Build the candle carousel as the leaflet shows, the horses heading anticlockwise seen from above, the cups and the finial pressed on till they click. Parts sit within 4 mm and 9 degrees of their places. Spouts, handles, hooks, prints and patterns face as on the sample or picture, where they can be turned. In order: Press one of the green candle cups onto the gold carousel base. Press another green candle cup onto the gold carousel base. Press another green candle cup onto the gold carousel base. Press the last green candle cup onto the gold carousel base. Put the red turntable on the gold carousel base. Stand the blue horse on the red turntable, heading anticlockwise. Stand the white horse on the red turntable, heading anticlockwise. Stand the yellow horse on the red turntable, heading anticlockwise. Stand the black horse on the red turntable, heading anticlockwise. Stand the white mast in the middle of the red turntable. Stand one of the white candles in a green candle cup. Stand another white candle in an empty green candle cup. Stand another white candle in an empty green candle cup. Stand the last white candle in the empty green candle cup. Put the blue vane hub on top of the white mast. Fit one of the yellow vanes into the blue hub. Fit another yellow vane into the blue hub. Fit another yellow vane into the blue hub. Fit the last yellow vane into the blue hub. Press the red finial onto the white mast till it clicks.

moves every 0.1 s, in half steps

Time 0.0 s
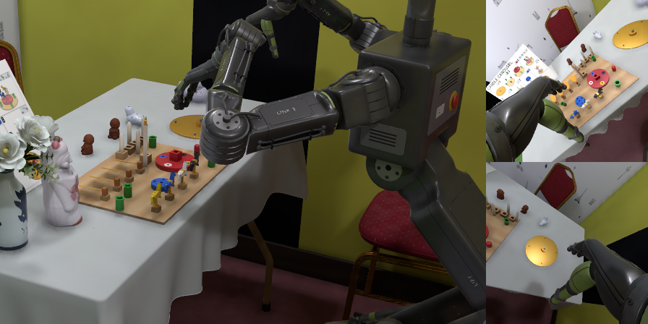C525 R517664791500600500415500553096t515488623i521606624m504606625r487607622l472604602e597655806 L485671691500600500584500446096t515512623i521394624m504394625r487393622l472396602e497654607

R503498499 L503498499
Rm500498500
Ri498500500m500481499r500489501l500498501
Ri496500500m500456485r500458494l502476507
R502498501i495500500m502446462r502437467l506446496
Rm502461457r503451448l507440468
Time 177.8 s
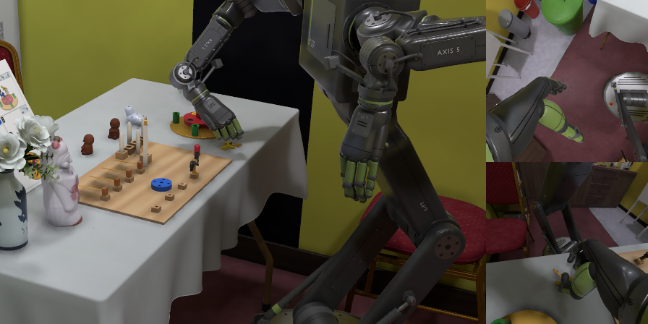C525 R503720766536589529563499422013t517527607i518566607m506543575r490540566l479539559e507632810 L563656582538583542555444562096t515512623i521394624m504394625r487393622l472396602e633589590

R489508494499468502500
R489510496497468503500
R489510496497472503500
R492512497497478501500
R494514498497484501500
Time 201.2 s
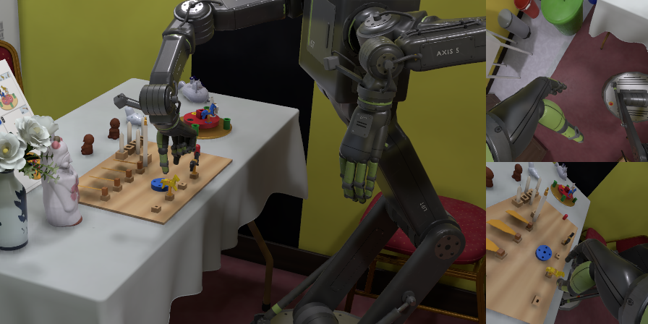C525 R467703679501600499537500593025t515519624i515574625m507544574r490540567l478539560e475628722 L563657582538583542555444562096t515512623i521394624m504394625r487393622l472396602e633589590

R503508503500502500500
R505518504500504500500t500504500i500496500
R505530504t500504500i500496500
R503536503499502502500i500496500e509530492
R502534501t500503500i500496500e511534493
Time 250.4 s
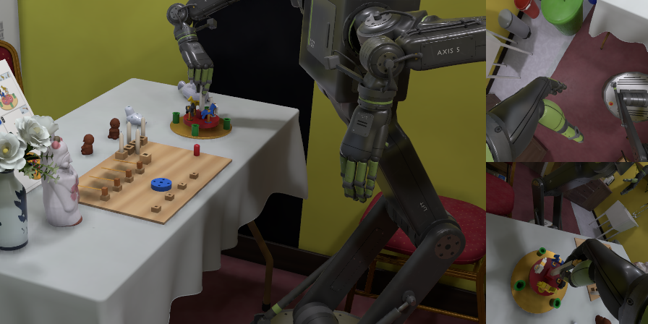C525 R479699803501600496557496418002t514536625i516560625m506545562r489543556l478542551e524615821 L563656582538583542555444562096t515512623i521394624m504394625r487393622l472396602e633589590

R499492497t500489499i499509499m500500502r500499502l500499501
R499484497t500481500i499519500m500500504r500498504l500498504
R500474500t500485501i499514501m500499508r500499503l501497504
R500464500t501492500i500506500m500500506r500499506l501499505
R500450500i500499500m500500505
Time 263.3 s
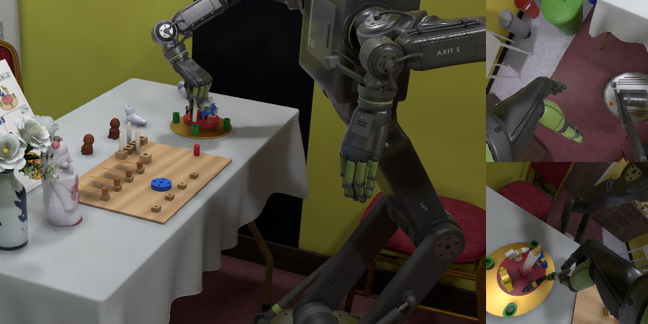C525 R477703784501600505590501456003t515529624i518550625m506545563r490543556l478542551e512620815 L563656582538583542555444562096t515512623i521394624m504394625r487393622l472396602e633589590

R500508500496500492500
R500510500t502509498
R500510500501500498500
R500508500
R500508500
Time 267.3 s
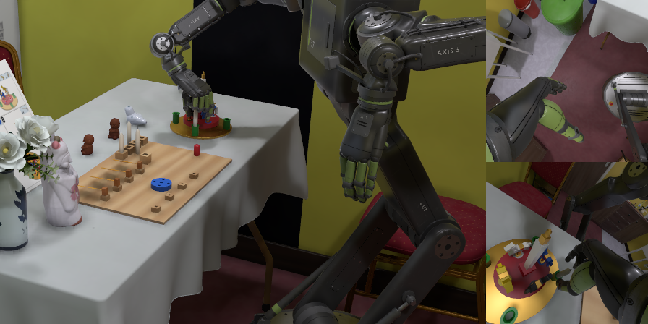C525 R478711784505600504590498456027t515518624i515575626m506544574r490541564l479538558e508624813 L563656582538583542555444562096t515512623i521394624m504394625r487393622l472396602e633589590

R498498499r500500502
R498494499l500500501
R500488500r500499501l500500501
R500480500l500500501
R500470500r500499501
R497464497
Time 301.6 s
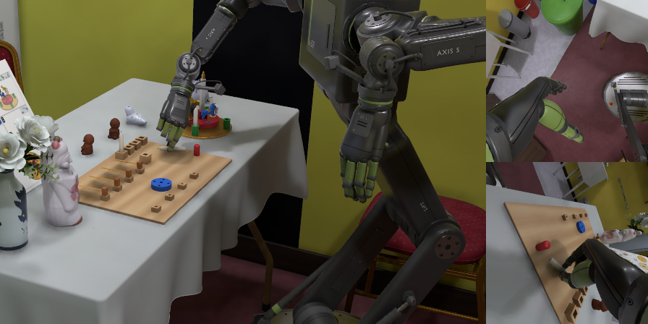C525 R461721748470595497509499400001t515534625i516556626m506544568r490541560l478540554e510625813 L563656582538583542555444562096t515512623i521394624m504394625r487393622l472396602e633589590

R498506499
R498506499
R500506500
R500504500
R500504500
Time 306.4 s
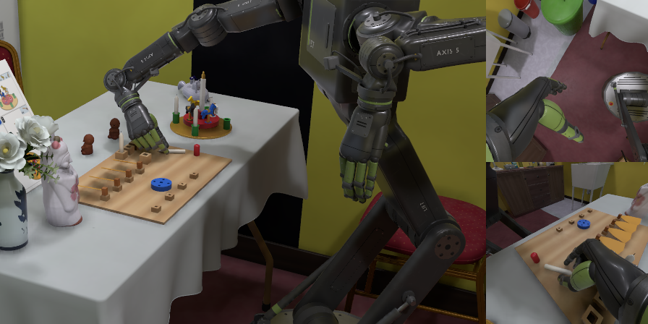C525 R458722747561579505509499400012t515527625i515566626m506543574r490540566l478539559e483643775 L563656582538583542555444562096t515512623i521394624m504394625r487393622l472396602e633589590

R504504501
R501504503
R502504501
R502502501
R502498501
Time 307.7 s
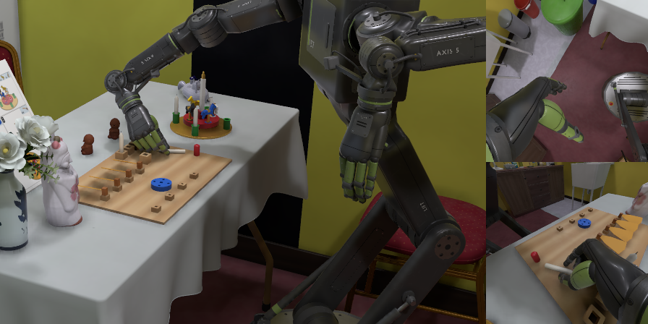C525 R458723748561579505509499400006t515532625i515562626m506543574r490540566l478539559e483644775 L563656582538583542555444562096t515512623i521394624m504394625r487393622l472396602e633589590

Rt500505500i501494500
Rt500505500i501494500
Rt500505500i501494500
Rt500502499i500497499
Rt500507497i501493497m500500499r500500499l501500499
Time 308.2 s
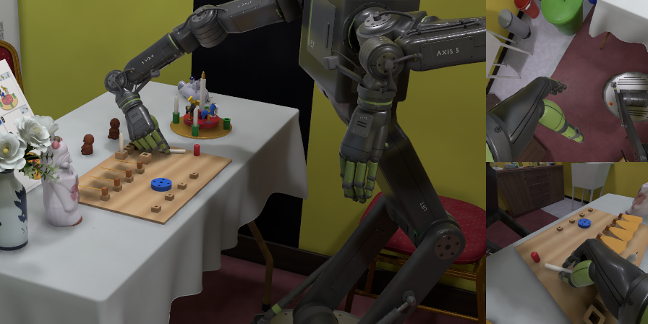C525 R458723748561579505509499400000t515535625i516557626m506543574r490540566l478539559e483644775 L563657582538583542555444562096t515512623i521394624m504394625r487393622l472396602e633589590

Rt501511496i502489496m500500497r500500497l501500497
Rt500508497i501492497
Rt500505498i501495498m500500497r500500497l501500497
Rt500505499m500500497r500500497
Rm500500497l500501498
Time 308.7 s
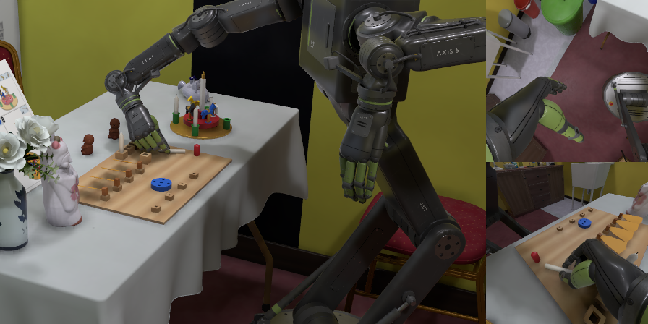C525 R458724748561579505509499400000t515535624i517556625m507543569r490540561l479539555e483644775 L563656582538583542555444562096t515512623i521394624m504394625r487393622l472396602e633589590

Rm500500497r500501498
hold
hold
R499498502
R499496502
R500492500
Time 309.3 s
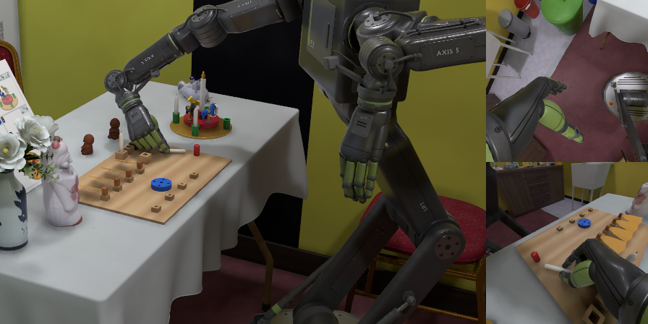C525 R458723748561579505509499400000t515536624i517556625m507543567r490541560l479540554e483644775 L563656582538583542555444562096t515512623i521394624m504394625r487393622l472396602e633589590

R502488501
Rt500505498i500497499m500501500r500501499l500501499
Ri500498500
hold
Rt500500501i500500501m500499508r500499507l501498506
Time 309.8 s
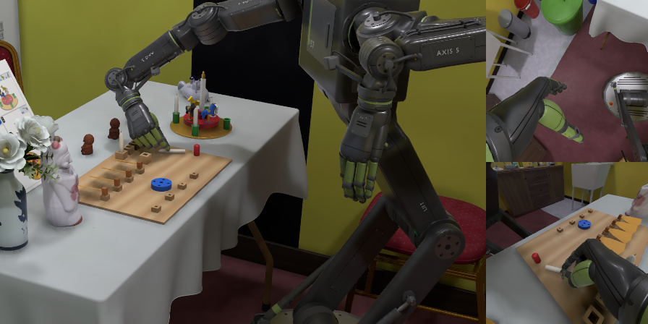C525 R458722748561579505509499400000t516540623i517552624m507544567r490542559l478541554e483643777 L563656582538583542555444562096t515512623i521394624m504394625r487393622l472396602e633589590

Ri500498501
Rt500502501
Rt500503501
R502496501499500502500t500492500i499508500
R504490501500500506500t500487499i499514500
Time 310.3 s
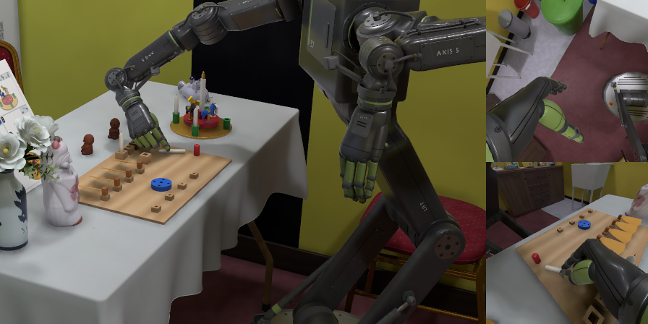C525 R458722748560580505509499400000t515538625i517553626m507543574r490541566l479539560e483642777 L563657582538583542555444562096t515512623i521394624m504394625r487393622l472396602e633589590

R508484503501502511500t500486499i498516500
R509476503499504515500t500493500i499508500
R510474501497504514500t500498500
R508484501497502509500
R504494501499500504500t500501500
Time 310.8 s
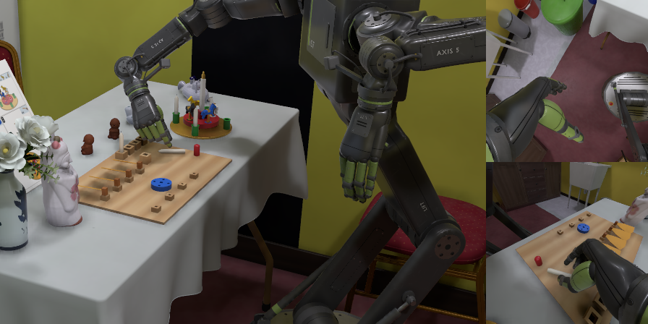C525 R460717748552586503507499400014t515526624i515566626m507543575r490541566l479539560e487634790 L563656582538583542555444562096t515512623i521394624m504394625r487393622l472396602e633589590

R500498500
hold
Ri500501500
Rt499494501i499508501
Rt499481502i499521501
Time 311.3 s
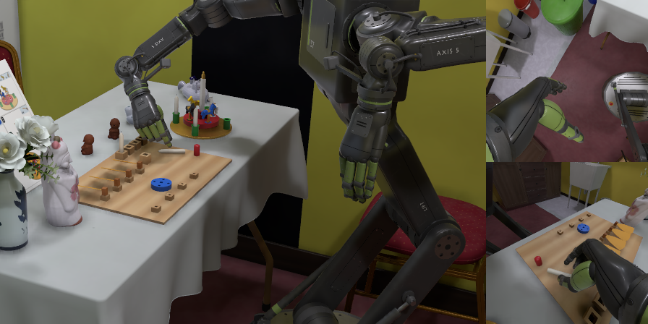C525 R460717748551586503507499400015t515526625i515569626m507543575r490541566l479539560e487634790 L563656582538583542555444562096t515512623i521394624m504394625r487393622l472396602e633589590

Rt500470501i500530500
Rt501469498i501529497
Rt501479496
hold
hold
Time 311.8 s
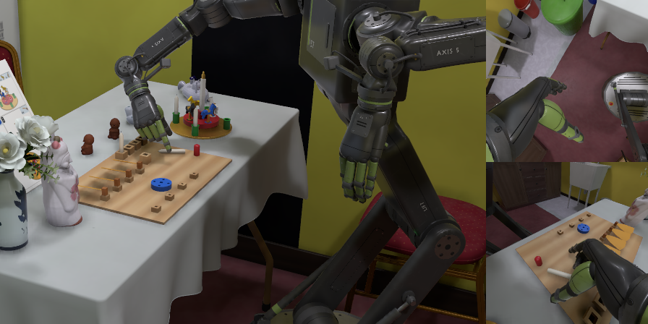C525 R460717748551586503507499400069t515490624i515604624m507543575r490541566l479539560e487634790 L563656582538583542555444562096t515512623i521394624m504394625r487393622l472396602e633589590

hold
R500500500t500504501i500498500
Rt500516501i500489501
R500500500t500517498i500486501
R502502501t500514494i500485493
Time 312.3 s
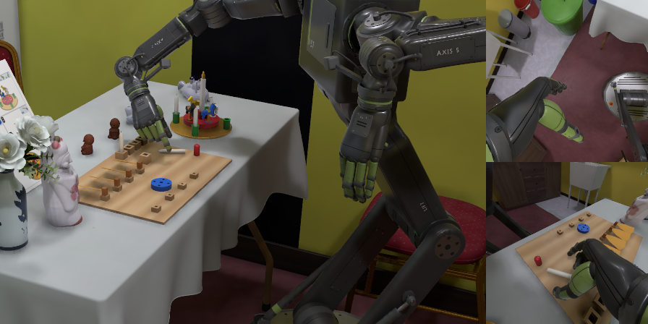C525 R460717748551586503507499400049t516504623i515592625m507543575r490541566l479539560e487634789 L563656582538583542555444562096t515512623i521394624m504394625r487393622l472396602e633589590

R502502501t500512487i500486486
R500502500t500510486i500489484
R500502500t501512489i501490490
R502504501t501512494i501490496
R502504501t501509498i501493499
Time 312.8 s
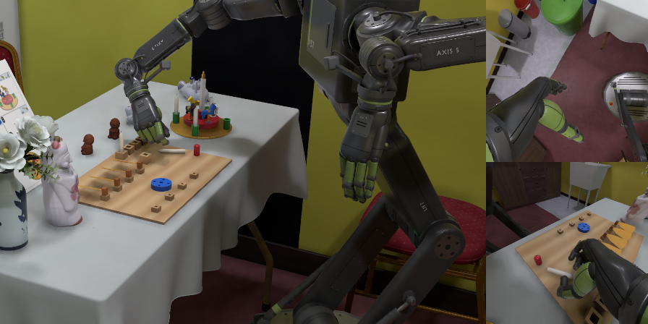C525 R460719748552586503507499400020t517522606i517571608m507543575r490541566l479539560e487635789 L563656582538583542555444562096t515512623i521394624m504394625r487393622l472396602e633589590

R500504500t500502500i501495500
R500504500t500499500i501496500
R500504500t500499500i500497500
R500504500t501503500
R500504500t500503500
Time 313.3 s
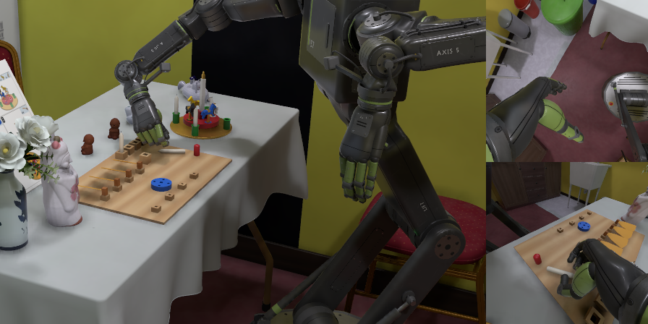C525 R460720748551586503507499400015t517525607i517567608m507543575r490541566l479539560e487636788 L563656582538583542555444562096t515512623i521394624m504394625r487393622l472396602e633589590

R502504501t500502499i500497499m500500499r500500499l500500499
R502504501t500502500i500499500m499500500r500499500l500501500
R499506502t500502499i500498499m500500499l500500499
R499506502t500501500i500501500m500501500r500500501l500500501
R502506501
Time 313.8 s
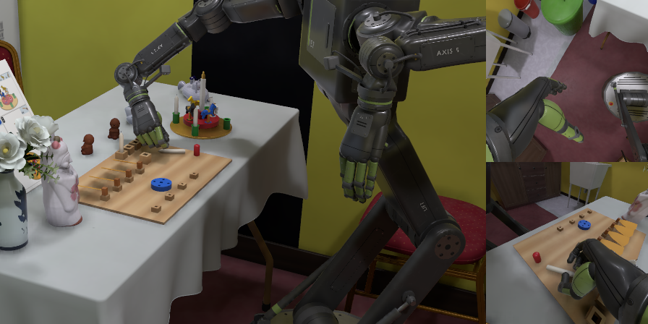C525 R460722748551586503507499400011t517528606i518565607m506543574r490540566l479539559e486637787 L563656582538583542555444562096t515512623i521394624m504394625r487393622l472396602e633589590

R502506501m500500501
hold
hold
hold
R500498500
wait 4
R500500500
R500506500500496500500
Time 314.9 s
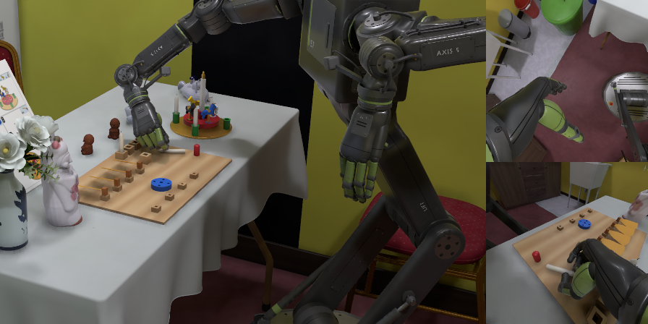C525 R460723748551586503507499400012t517528606i518566607m506543575r490540567l479539560e486638786 L563656582538583542555444562096t515512623i521394624m504394625r487393622l472396602e633589590

R500510500500494500500
R502510501
R501510503
R502510501499500502500
R500510500
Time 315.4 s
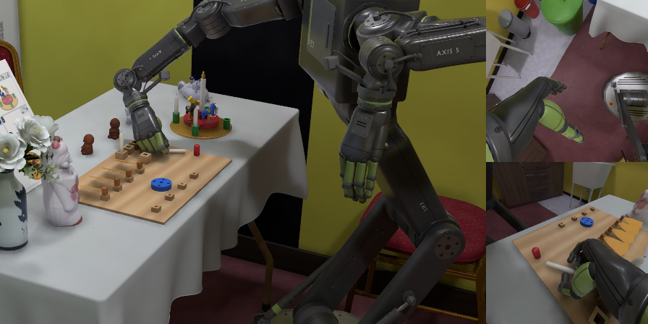C525 R460726748551586504509499400012t517528606i518566607m506543575r490540567l479539560e486640784 L563656582538583542555444562096t515512623i521394624m504394625r487393622l472396602e633589590

R500508500
R500506500
R499506502
R499506502
R502504501
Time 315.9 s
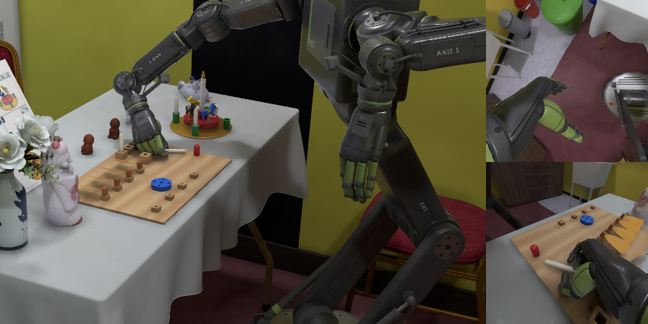C525 R459728748551586504509499400012t517527606i518566607m506543574r490540567l479539560e486642782 L563656582538583542555444562096t515512623i521394624m504394625r487393622l472396602e633589590

R500498500
R502498501
hold
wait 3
Rt500501500i500499500
R502500501t500505500i500496500
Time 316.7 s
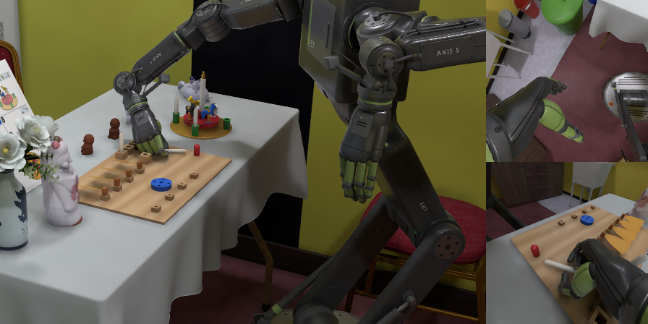C525 R459728748551586504509499400012t517528606i518566607m506543575r490540567l479539560e486642782 L563656582538583542555444562096t515512623i521394624m504394625r487393622l472396602e633589590

hold
Ri500496500
Ri500496500
Rt500502500i500495500
Rt500497500i501495500
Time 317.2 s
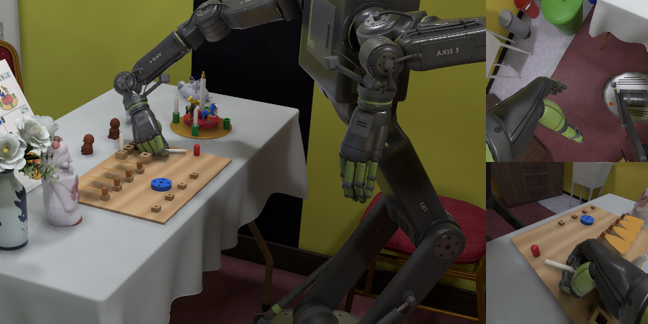C525 R460728748551586504509499400004t517533606i518559608m506543574r490540567l479539560e486642782 L563656582538583542555444562096t515512623i521394624m504394625r487393622l472396602e633589590

Ri501495500
Ri501495500
Ri500495500
Rt500501500i500500499
Rt500503499i500499498m500500498r500500498l500500498
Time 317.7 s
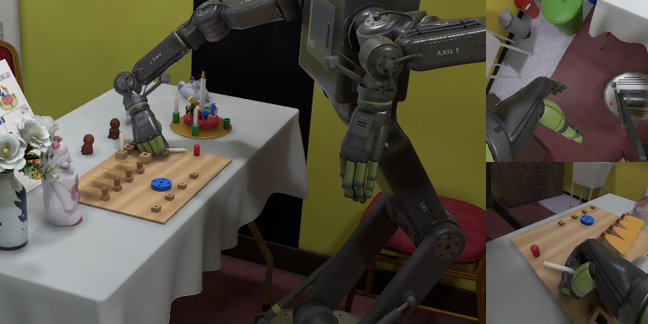C525 R460728748551586504509499400004t518529606i519554608m506543574r490540567l479539560e486642782 L563656582538583542555444562096t515512623i521394624m504394625r487393622l472396602e633589590

Rt500504499i500498498m500500497r500500497l501500497
Rm500500497r500500497
Rt500503499i501496499m500500497r500500497l501500497
Rm500500497r500500497
Rm500500497r500500497l500500498
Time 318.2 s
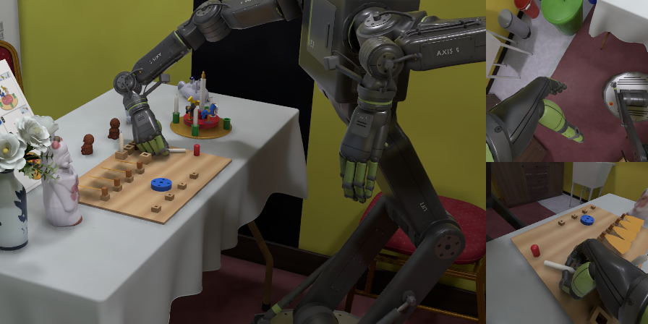C525 R460728748551586504509499400001t518533606i519554608m507543570r490540562l479539556e486642782 L563656582538583542555444562096t515512623i521394624m504394625r487393622l472396602e633589590

Rm500500497r500500497l500500498
R502498501
R502496501m500500497r500501498l500501498
R500490500t500500499i500497498m500501498
R499488502r499502499l500501499
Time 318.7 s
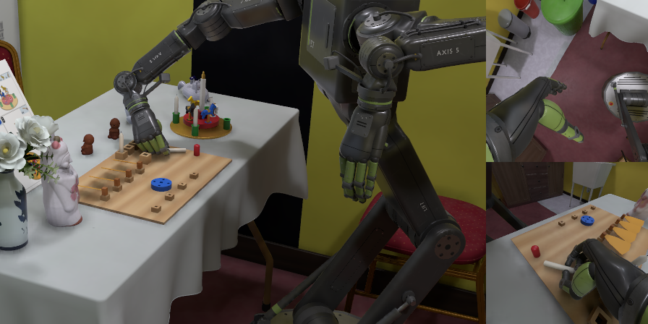C525 R460727748551586504509499400001t518533606i519555608m507544565r491541559l479540553e486641783 L563656582538583542555444562096t515512623i521394624m504394625r487393622l472396602e633589590

R499490502l500501500
Rt500501499m500500501
hold
hold
R502504501
R502508501
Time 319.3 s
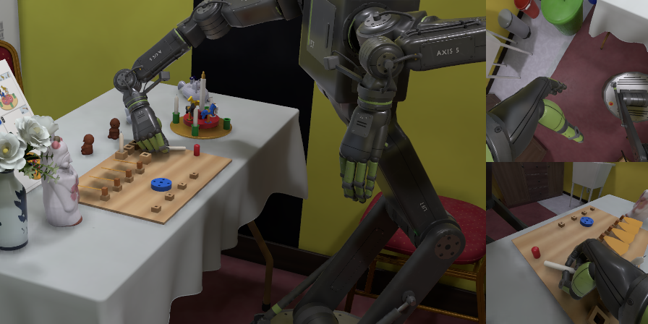C525 R460726748551586504509499400002t518532606i519554607m507544566r490542558l478541553e486641784 L563656582538583542555444562096t515512623i521394624m504394625r487393622l472396602e633589590

R500508500
R500506500
R502506501
R502504501
Rt499502499r500500501l500500501
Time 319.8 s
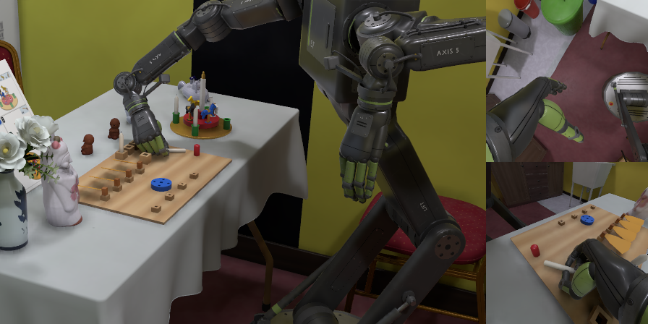C525 R460728748551586504509499400002t518532606i519554607m507544566r490542558l478541553e486642782 L563656582538583542555444562096t515512623i521394624m504394625r487393622l472396602e633589590

Ri500496499
R502504501t500503499i501495499m500500499r500500499l500500499
Ri501495498m500501498r500501498
Rt499504498i501494497m500501498r500501498l500501498
Rm500500498r500501498
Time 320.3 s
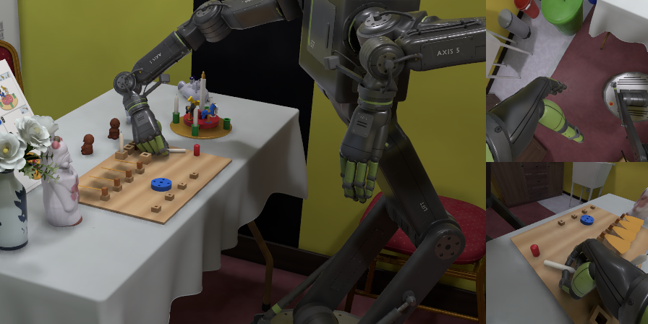C525 R459728748551586504509499400001t518533606i519554608m507545564r490543557l478541552e486642782 L563656582538583542555444562096t515512623i521394624m504394625r487393622l472396602e633589590

hold
Rm500500499
hold
R503502499t499501499i501496499
hold
R502498501i501496498m500500501
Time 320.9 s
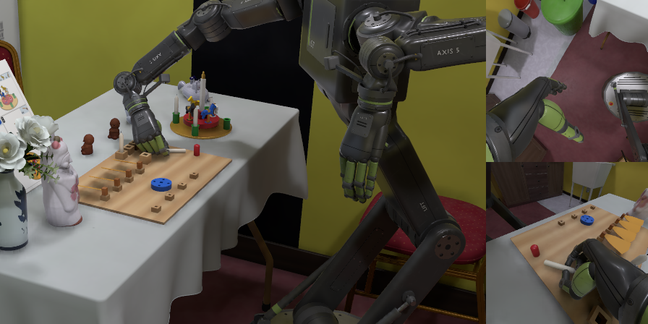C525 R459728748551586504509499400002t518533606i519555608m507545563r490543556l478542551e486642782 L563656582538583542555444562096t515512623i521394624m504394625r487393622l472396602e633589590

R502494501r500500501l501499501
R502486501
R502480501t499500499i500497499m500500501r500499501
Rm500499502r500499502l500499501
R500494500i500497498m500499503l500499502
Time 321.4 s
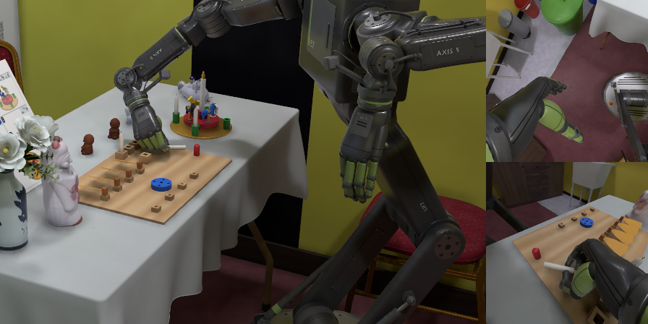C525 R460725748551586504509499400002t517532606i519555608m507544565r490542558l478541553e486640785 L563656582538583542555444562096t515512623i521394624m504394625r487393622l472396602e633589590

Rr500500502
Rm500500502
hold
R500492500
R502482501
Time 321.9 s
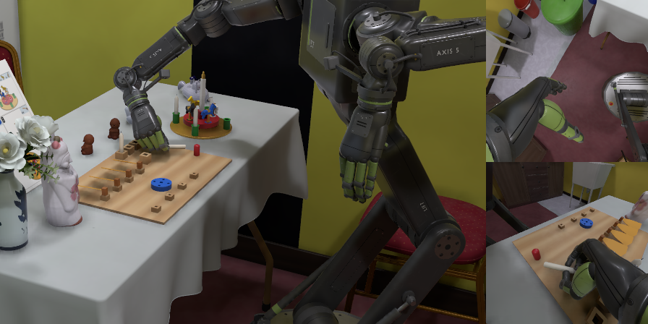C525 R460724748551586504509499400002t517532606i519554608m507544567r490542560l478540554e486639785 L563656582538583542555444562096t515512623i521394624m504394625r487393622l472396602e633589590

R501472503
R501466503
R501468503
R504474506
R510474514500498506500
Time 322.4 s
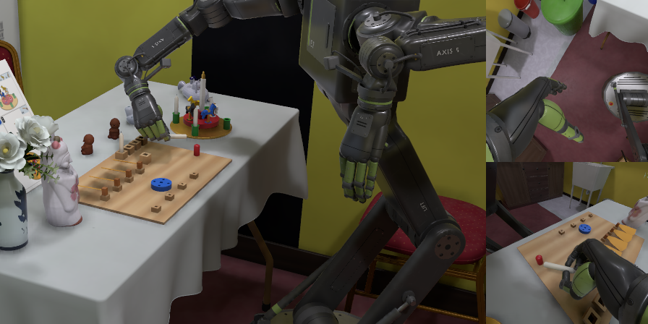C525 R460717749550586504510499400002t517532606i519554608m507544567r490542560l478540554e487634790 L563656582538583542555444562096t515512623i521394624m504394625r487393622l472396602e633589590

R519472525498498512500
R526476534497498520500
R532482536495496526500
R531484534495494528500
R530488529494494530500
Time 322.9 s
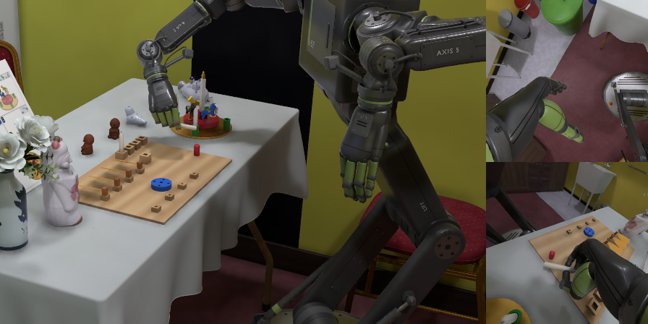C525 R466712757530595503514498401002t517532606i519554608m507544567r490542560l478540554e499626805 L563656582538583542555444562096t515512623i521394624m504394625r487393622l472396602e633589590

R529490527494496530500
R531490525492496529500
R531490525492494529500
R532490524492494529500
R535490520492496529500
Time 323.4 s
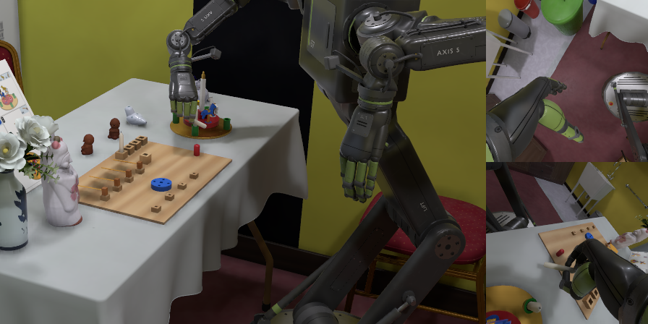C525 R474709764502600496519496402002t517532606i519554608m507544567r490542560l478540554e515619817 L563656582538583542555444562096t515512623i521394624m504394625r487393622l472396602e633589590

R536488519494496530500
R537486517492496531500
R535486516492496529500
R535486514492496529500
R533486513490494528500
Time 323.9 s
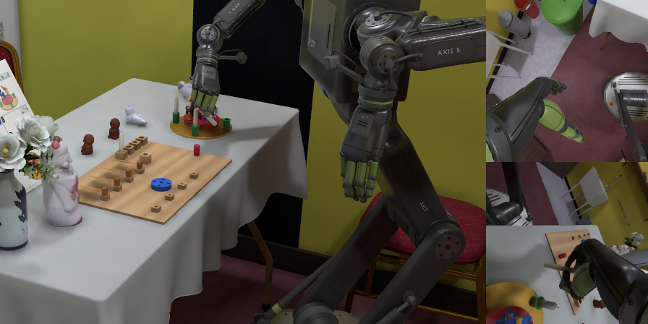C525 R482706768477597490523495403002t517532606i519554608m507544567r490542560l478540554e533612823 L563656582538583542555444562096t515512623i521394624m504394625r487393622l472396602e633589590

R535486516490494528500
R534488518490494530500
R532488519488494530500e566490505
R528490522488494528500e564502503
R527492526488494528500
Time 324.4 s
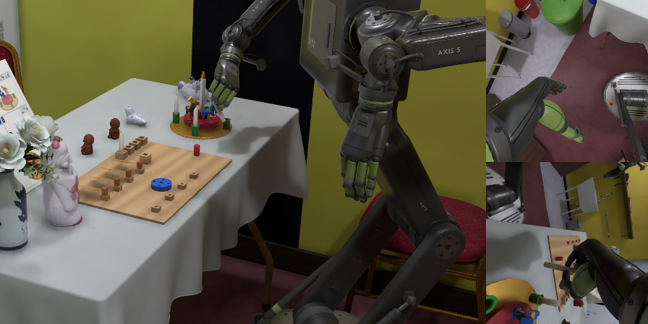C525 R491702773451584477530492405002t517532606i519554608m507544567r490542560l478540554e550608825 L563656582538583542555444562096t515512623i521394624m504394625r487393622l472396602e633589590

R524496529490494528500
R518500534490494530500
R516500535488494530500
R515502537488494528500
R512504538488496528500
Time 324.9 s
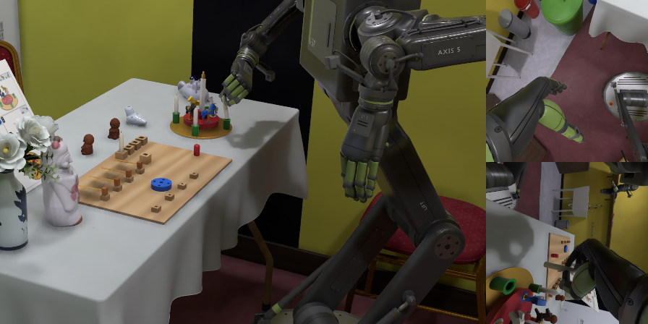C525 R495701783432565467537491407002t517532606i519554608m507544567r490542560l478540554e564613824 L563656582538583542555444562096t515512623i521394624m504394625r487393622l472396602e633589589

R512506546487496525500
R510508552488496523500t501501499i500498500r500499501l501500501
R508510551492496516500e520548490
R504512544497498508500e541570478
R503512535e540566476
